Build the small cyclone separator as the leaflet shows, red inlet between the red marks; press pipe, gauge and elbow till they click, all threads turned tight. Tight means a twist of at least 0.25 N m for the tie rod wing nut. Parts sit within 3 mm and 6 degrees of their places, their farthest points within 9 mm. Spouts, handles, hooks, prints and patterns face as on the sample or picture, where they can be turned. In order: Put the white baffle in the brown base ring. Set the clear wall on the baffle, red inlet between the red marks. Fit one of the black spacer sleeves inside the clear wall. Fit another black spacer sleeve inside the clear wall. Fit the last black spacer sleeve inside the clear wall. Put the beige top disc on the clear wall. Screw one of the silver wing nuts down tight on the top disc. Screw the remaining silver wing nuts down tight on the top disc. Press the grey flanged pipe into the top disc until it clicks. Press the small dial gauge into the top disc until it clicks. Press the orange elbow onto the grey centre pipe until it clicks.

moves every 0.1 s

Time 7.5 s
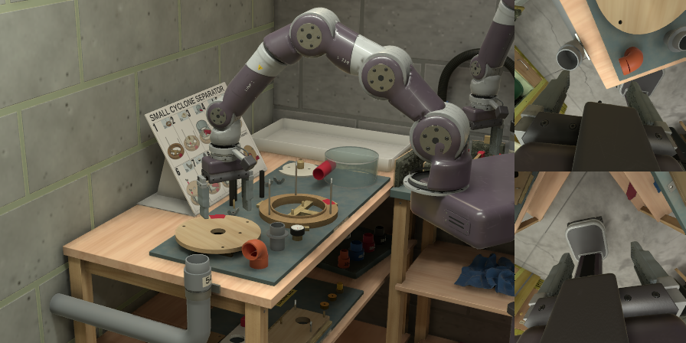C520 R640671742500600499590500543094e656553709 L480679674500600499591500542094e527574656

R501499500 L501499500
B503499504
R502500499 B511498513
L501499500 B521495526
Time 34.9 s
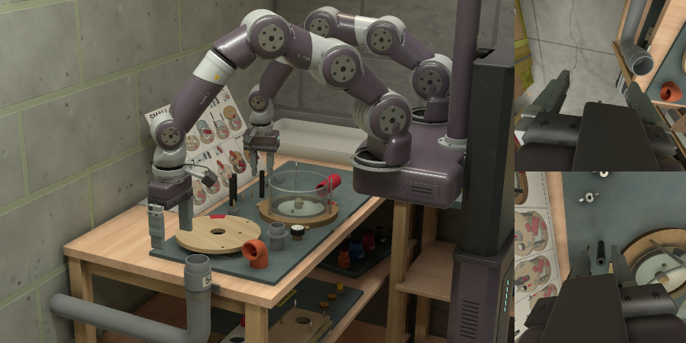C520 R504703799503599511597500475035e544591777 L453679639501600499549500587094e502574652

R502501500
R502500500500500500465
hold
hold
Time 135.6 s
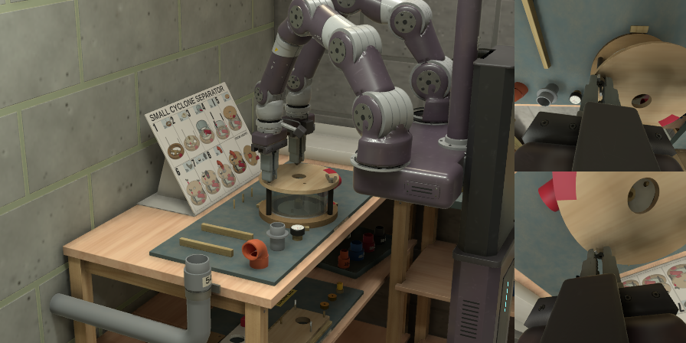C520 R528689790500600500429500430012e560571775 L507689754500600499563501578012e530575720

R501499499500504500500 L501499499500504500500
R501499499500525501500 L501499499500525500500
R501499499500547501500 L501499499501547500500
R501499499500558500500 L501499499501558500500
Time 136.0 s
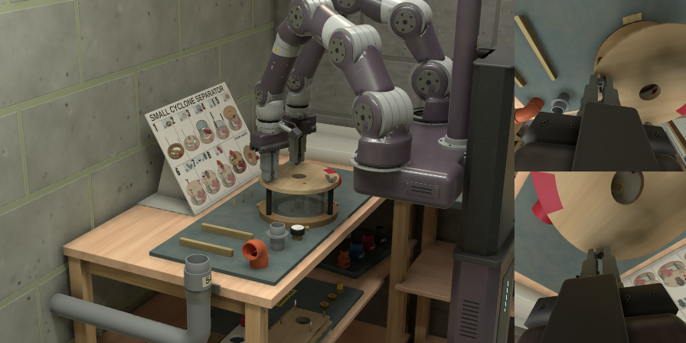C520 R528689790500600500409500459012e560571775 L507689754500600500586500550012e530575720

R500499499499560500500 L501499499500560500500
R500499499500560501500 L501499499500560500500
R500499499500560501500 L501499499501560500500
R500499499499560501500 L501499500501560500500
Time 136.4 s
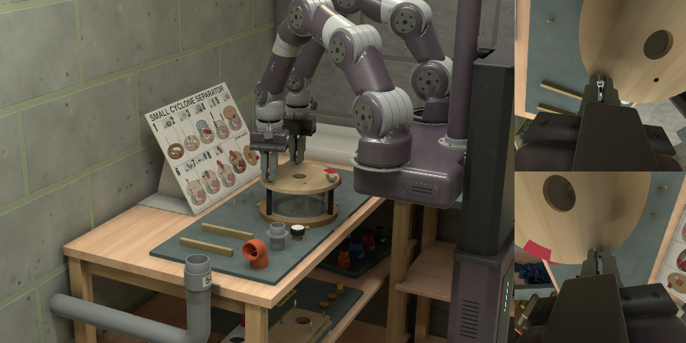C520 R528689790501600501407500536012e560571775 L506689754500600500597500474012e530575720

R500499499500559501500 L501499500500559500500
R500499499500559501500 L502499500500559500500
R500499499500560501500 L502499499501560500500
R500499499500560501500 L502499499501560500500
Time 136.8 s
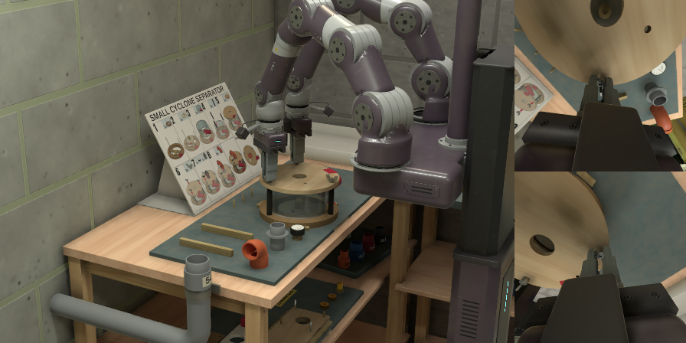C520 R528689790501600500480500598012e560571775 L507689754500600500530500405012e530575720

R500499499500556501537 L501499500500556500537
R501499499500535501500 L501499500500535500500
R501500499500513501500 L501499499501513500500
hold
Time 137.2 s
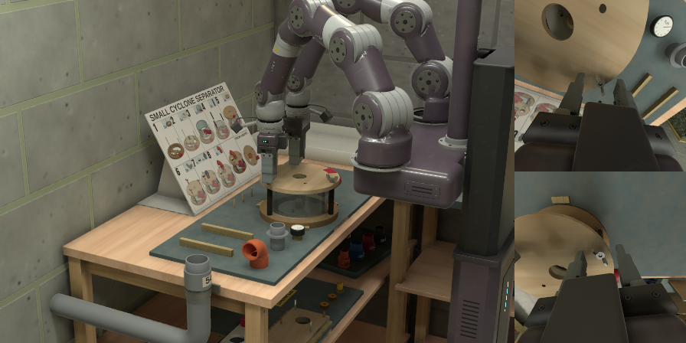C520 R528689790500600500534500594049e560571775 L507689754500600500477500403049e530575720

R501499499500496500500 L500499499500495500500
R501499499500475500500 L500499500500474500500
R500499499500452500500 L500499500500453500500
R500499499501442500500 L501499499500443500500
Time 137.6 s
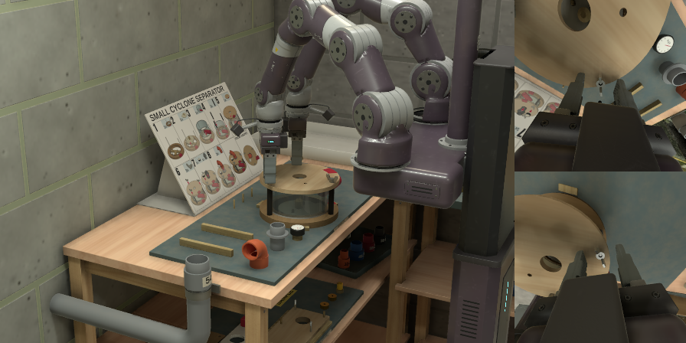C520 R528689790500600500498500600049e560571775 L507689754500600500513500401049e530575720

R501499499501440500500 L501499499500440500500
R501499499500440500500 L501499499500440500500
R501499499500440500500 L500499499500440500500
R501499499501440500500 L500500499500440499500
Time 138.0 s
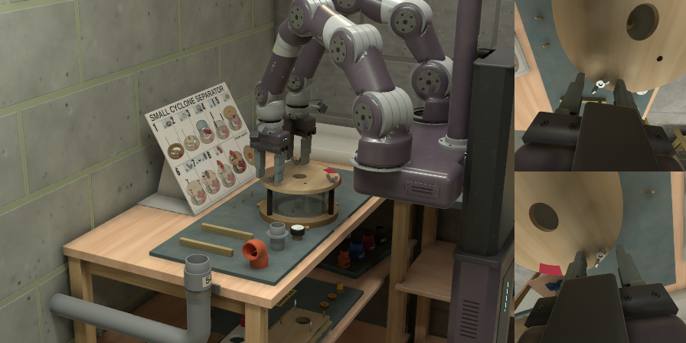C520 R528689790500600500421500561049e560571775 L507689754499600500585500448049e530575720

R501499499501440500500 L501500499500440499500
R500499499500441500500 L501499499499440500500
R500499499500441500500 L501499499499440500500
R501499500501440500500 L501499499500441500500
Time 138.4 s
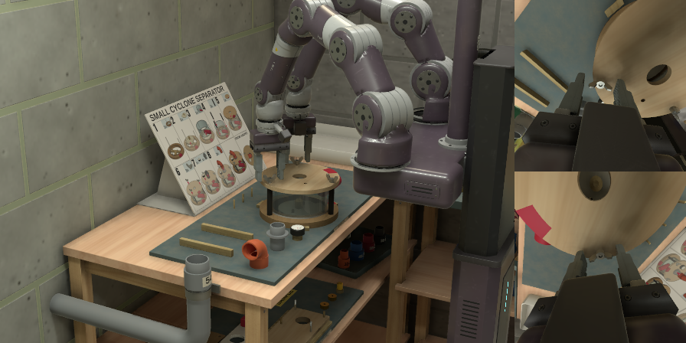C520 R528689790500600500403500476049e560571775 L507689754500600499594500535049e530575720

R501499499501444500500 L501499499500445500500
R501499499500465500500 L501499499500465500500
L501499499500487500500
R500499499500498500500
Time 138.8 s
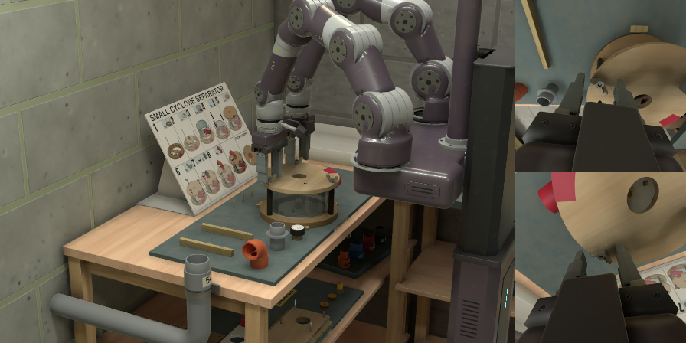C520 R528689790500600500429500430049e560571775 L507689754500600499563501578049e530575720

hold
R501499499500501500460 L500500499500500500460
R501499499500501500460 L500500499500500500460
R501499499500500500466 L501499499501501500460
